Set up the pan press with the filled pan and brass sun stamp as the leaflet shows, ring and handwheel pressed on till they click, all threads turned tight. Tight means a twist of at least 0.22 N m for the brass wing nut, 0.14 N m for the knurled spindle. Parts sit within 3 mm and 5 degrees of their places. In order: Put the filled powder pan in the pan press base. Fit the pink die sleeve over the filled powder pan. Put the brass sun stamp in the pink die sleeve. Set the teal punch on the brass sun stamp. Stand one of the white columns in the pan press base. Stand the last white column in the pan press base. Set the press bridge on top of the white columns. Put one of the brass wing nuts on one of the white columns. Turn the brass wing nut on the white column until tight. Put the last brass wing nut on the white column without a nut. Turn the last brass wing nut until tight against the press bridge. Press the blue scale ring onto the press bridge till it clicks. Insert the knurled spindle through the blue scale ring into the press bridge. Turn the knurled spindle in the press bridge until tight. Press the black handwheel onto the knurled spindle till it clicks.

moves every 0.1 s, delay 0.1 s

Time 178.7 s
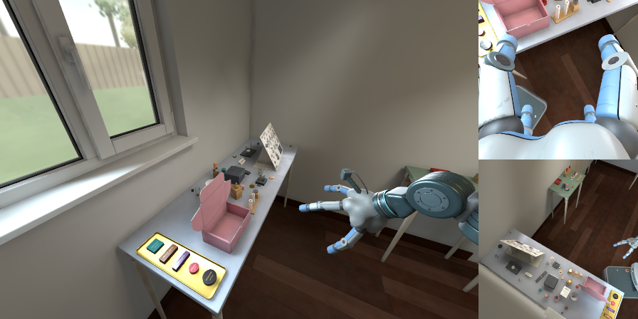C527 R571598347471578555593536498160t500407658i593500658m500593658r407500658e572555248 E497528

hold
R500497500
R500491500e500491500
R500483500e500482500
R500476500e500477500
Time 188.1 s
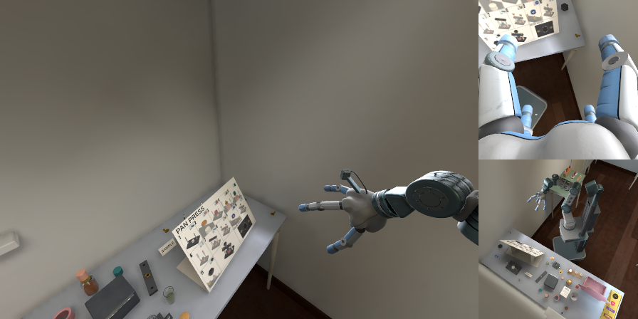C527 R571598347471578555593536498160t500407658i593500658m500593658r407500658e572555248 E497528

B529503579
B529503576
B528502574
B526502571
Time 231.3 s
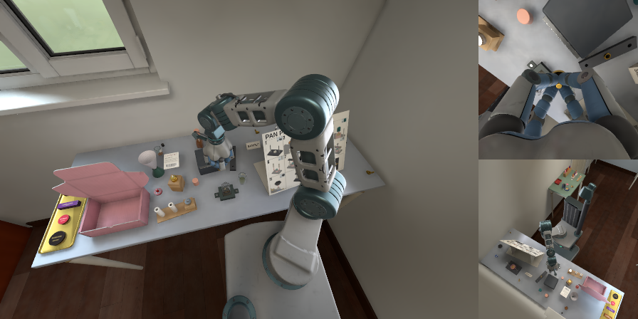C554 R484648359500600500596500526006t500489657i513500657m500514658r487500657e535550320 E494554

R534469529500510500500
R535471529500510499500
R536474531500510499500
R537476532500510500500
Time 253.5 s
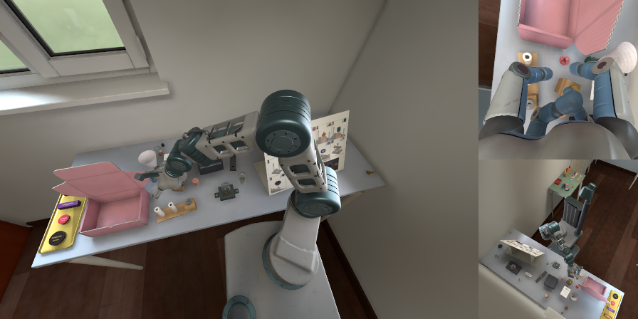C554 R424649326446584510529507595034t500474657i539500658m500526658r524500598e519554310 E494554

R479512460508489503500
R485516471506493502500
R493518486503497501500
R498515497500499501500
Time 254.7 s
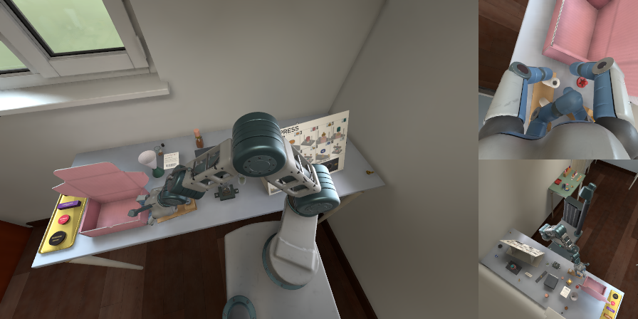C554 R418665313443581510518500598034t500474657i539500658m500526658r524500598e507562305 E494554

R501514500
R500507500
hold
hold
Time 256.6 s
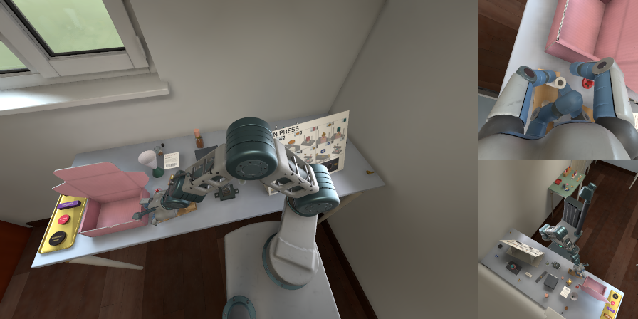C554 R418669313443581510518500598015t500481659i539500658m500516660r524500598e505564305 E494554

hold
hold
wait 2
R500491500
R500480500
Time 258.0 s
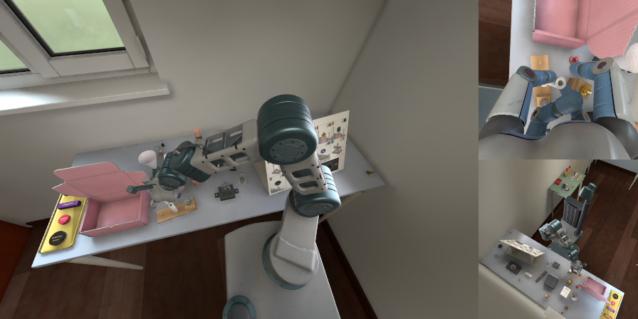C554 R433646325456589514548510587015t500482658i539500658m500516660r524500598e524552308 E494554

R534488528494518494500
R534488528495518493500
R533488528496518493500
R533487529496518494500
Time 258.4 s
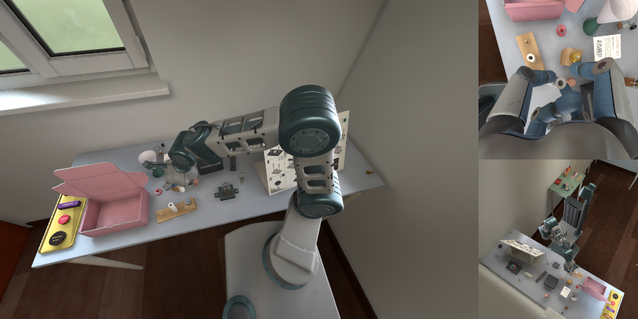C554 R446641335467593517567511573015t500482658i539500658m500516660r524500598e532549309 E494554

R534487528496518494500
R534488528497519494500
R533488528498519494500
R533488528499519495500
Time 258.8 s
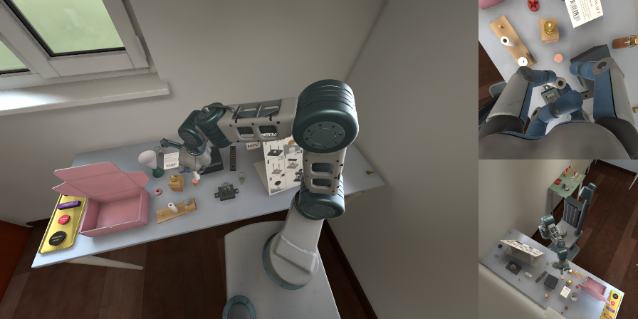C554 R463636348480596519587508549015t500482658i539500658m500516660r524500598e538548310 E494554

R534487528499519495500
R534487528500519495500
R533488528500518495500
R533488528501519495500
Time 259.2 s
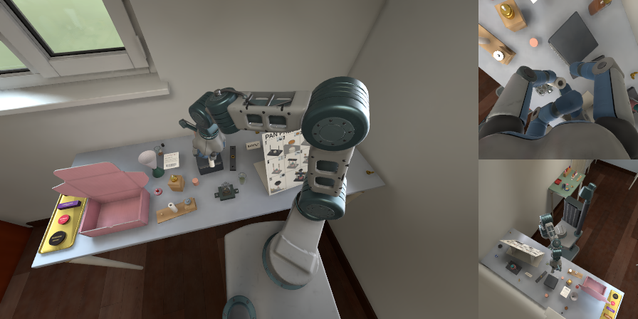C554 R476631358491597522596503527015t500482658i539500658m500516660r524500598e542547310 E494554

R534488528502519495500
R533488528502519495500
R533488528503519495500
R533488528503518495500
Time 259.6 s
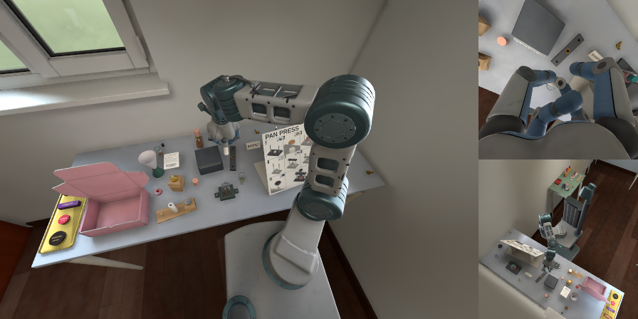C554 R491626370503597524600497499015t500482658i539500658m500516660r524500598e543547312 E494554

R533488528504518495500
R534489528505519495500
R533490528506519495500
R533492528506518496500
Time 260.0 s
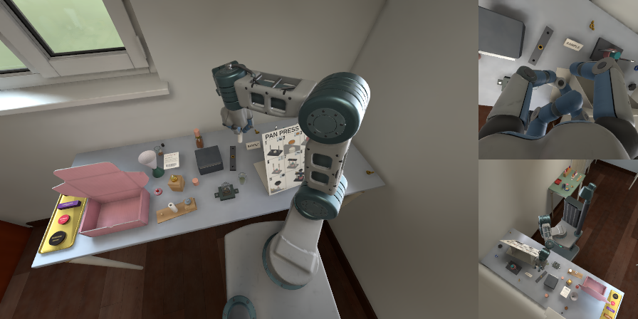C554 R508620383518595527595491469015t500482658i539500658m500516660r524500598e540547315 E494554

R533497529507518496500
R534501529507518496500
R534506528507517495500
R533509528508517496500e495511517
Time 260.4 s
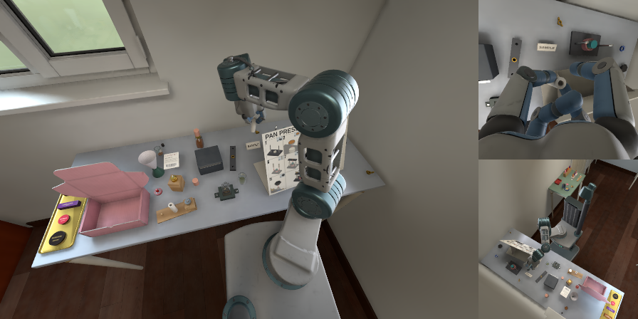C554 R522620394530591529583490445015t500482658i539500658m500516660r524500598e538549321 E494554

R533512528509517496500
R534514528510517496500
R534514529510517497500
R532514528510516497500
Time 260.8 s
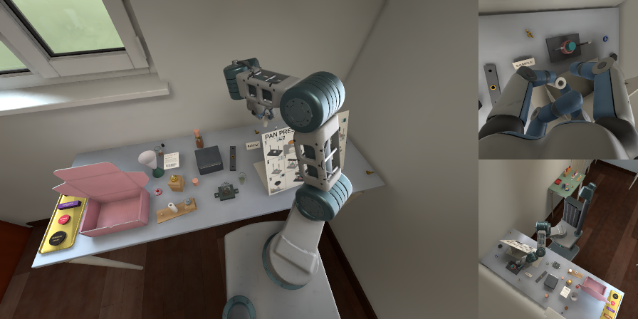C554 R535625405541586530568494427015t500482658i539500658m500516660r524500598e536554329 E494554

R530518524510514497500
R525522520509511498500
R514523512505506499500
R505520505502502499500
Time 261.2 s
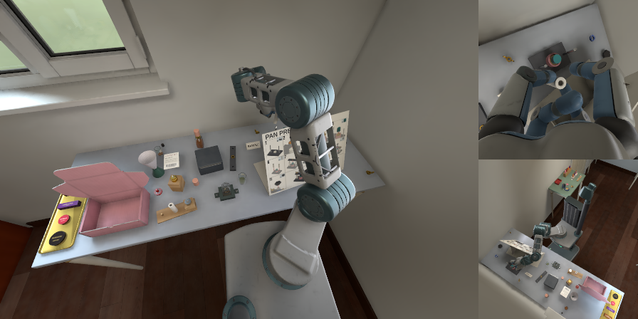C554 R547633414549581532552502415015t500482658i539500658m500516660r524500598e536559336 E494554

R500512500
hold
hold
R499500500
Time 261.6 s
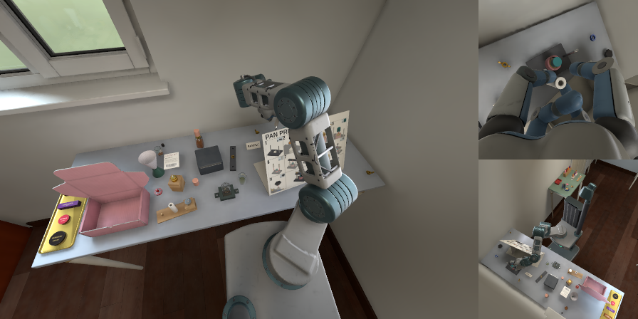C554 R548637414550580532552502414015t500482658i539500658m500516660r524500598e536560336 E494554

hold
hold
R503505507
R505510513499501500500
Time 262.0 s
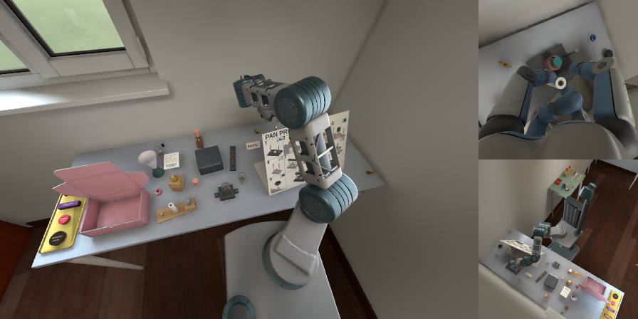C554 R548637415550580532552502415015t500482658i539500658m500516660r524500598e536561337 E494554

R506513515
R505513514499500500500
R504510508
R502509503
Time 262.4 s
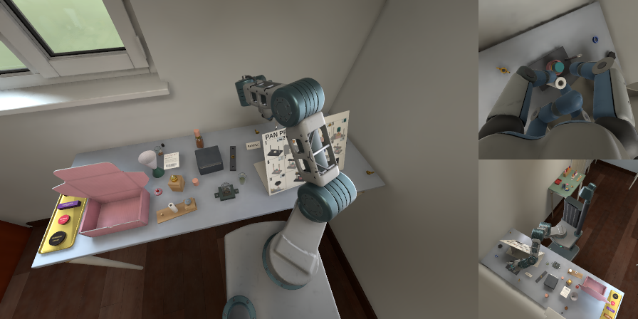C554 R550642420551581531551500414015t500482658i539500658m500516660r524500598e535565342 E494554

R500511500500500500500
R500514499
R500520500
R500525500
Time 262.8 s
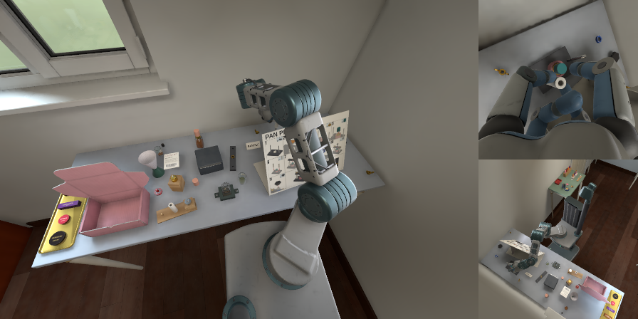C554 R550648421551581530551500414015t500482658i539500658m500516660r524500598e535567344 E494554

R500527500
R499527500
R499527500
R500526500
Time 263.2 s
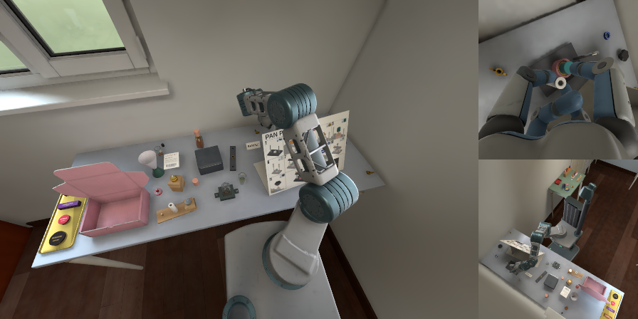C554 R550659421551581530551500414015t500482658i539500658m500516660r524500598e534571346 E494554

R500522500
R500515500
R500508500
hold
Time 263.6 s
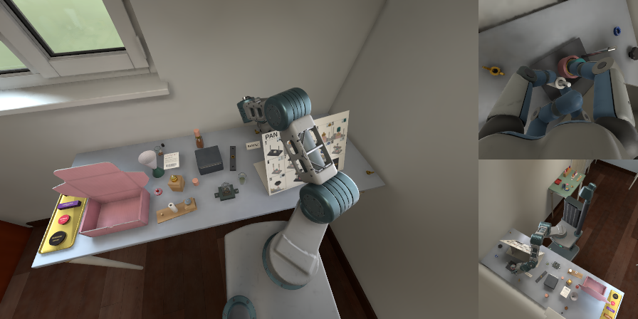C554 R550667421551581530551500414015t500482658i539500658m500516660r524500598e533575348 E494554

hold
Rt500493499m500505500
Rt500493498
Rt500493498m500505500
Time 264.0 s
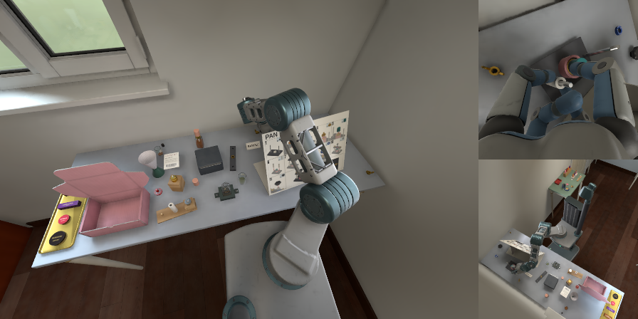C554 R550667421550581530551500414022t500477657i539500658m500519660r524500598e533575348 E494554

Rt500492500m500505500
Rt500496501m500505500
Rt500500502m500505500
Rt500502501m500505500
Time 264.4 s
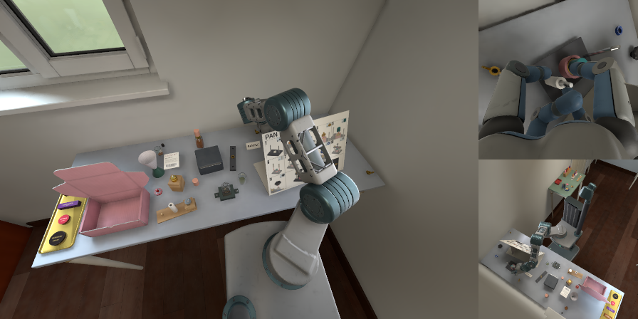C554 R550667421550581531551500414034t500471657i539500658m500524660r524500598e533575348 E494554

Rt500502500m500505499
Rm500503499
Rm500501499
Rm500498498
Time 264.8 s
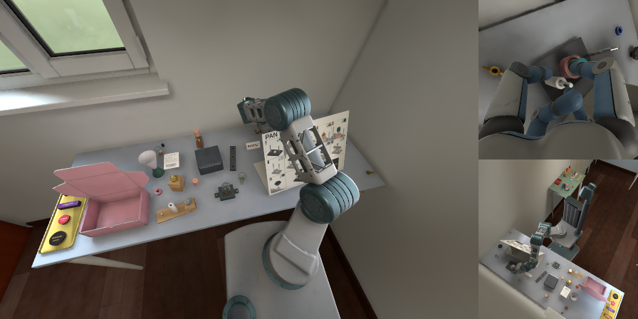C554 R550667421550581531551500414034t500473657i539500658m500527658r524500598e533575348 E494554

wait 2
R495492497
R489484493
R481477487498497501500
R475475481495494501500
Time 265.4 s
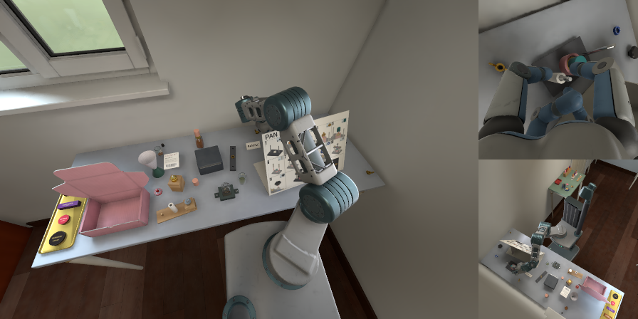C554 R545660417549582531554500416034t500473657i539500658m500526658r524500598e532571345 E494554

R472481477493490501500
R471490475491486502500
R473496475489484503500
R474498475489484503500e506491483
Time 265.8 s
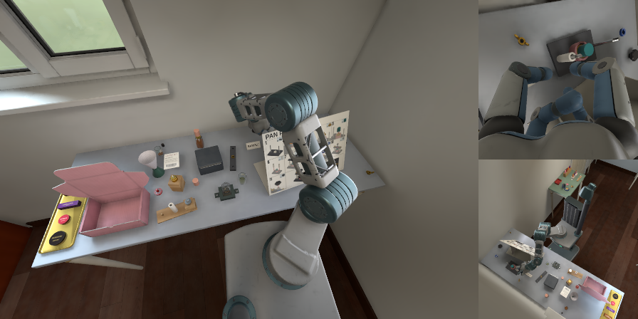C554 R534656408541586529568492427034t500473657i539500658m500526658r524500598e532564337 E494554

R474498476490484503500
R473498475491483503500
R473497476492483504500
R474497476492483504500
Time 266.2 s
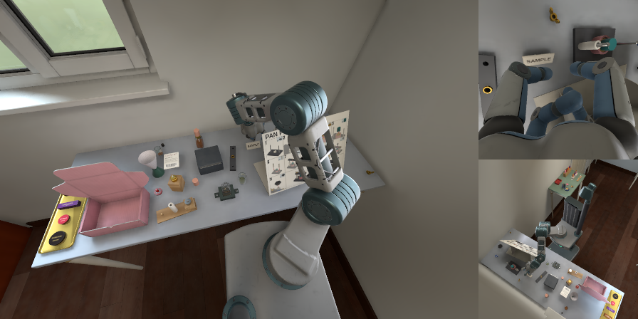C554 R520655397529592527586488450034t500473657i539500658m500526658r524500598e534560330 E494554

R474497476492483504500
R473498475493482504500
R474498475494482504500
R474498476494482504500
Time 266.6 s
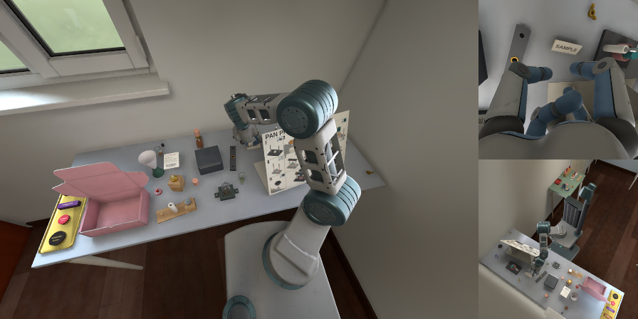C554 R510655387519595525595488472034t500473657i539500658m500526658r524500598e536556324 E494554

R474498476494482504500
R473498476495482504500
R473498475496482505500
R474498475496482505500
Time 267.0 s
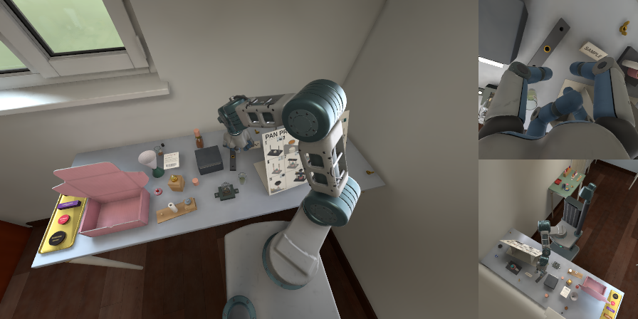C554 R497654376506598521600494502034t500473657i539500658m500526658r524500598e537553320 E494554

R474497476497482505500
R473498476497482505500
R473498476498482505500
R473498476498481505500
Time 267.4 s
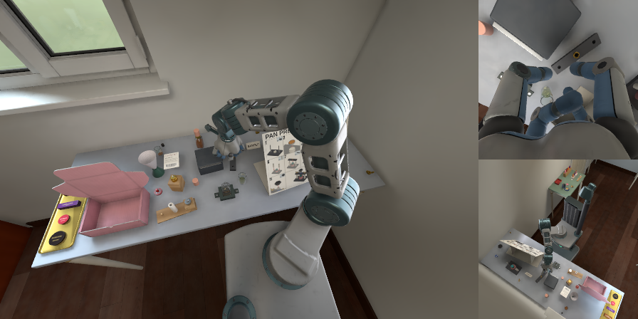C554 R487653367495598518597500525034t500473657i539500658m500526658r524500598e538552317 E494554

R474498475499481506500
R474498476500482506500
R474498476500482506500
R473498475500481506500
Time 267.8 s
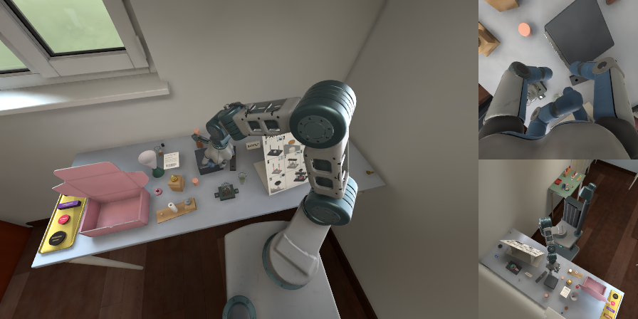C554 R475652357483597515586507550034t500473657i539500658m500526658r524500598e538551314 E494554

R473498475501481506500
R474498476502482506500
R474498476503482506500
R474498476503482507500e497504494
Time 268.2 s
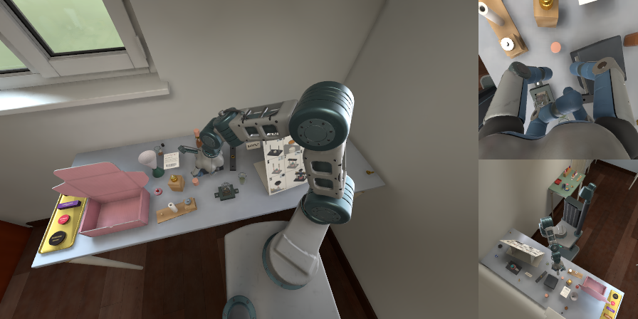C554 R463651347471595512569512572034t500473657i539500658m500526658r524500598e537550312 E494554

R473498475503483507500
R474498475504483507500
R473498476505483507500
R473498476505483507500
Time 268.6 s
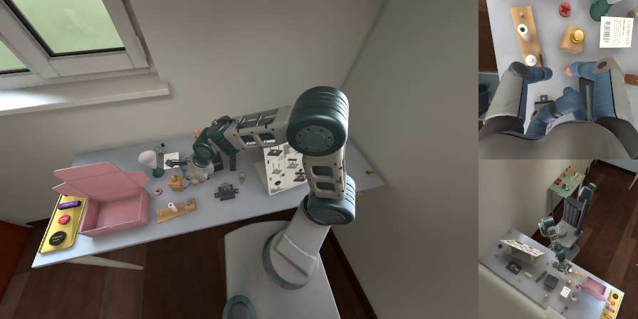C554 R450650335458590508544512589034t500473657i539500658m500526658r524500598e535552310 E494554

R474498476506483507500
R473498476506483508500
R473498476507483508500
R474499475507484508500
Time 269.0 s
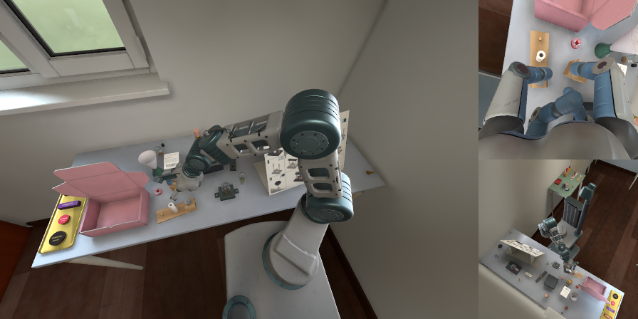C554 R438649325447585505520506598034t500473657i539500658m500526658r524500598e530552309 E494554

R477505478507486507500
R480511481506488506500
R488517489504493504500
R495517496
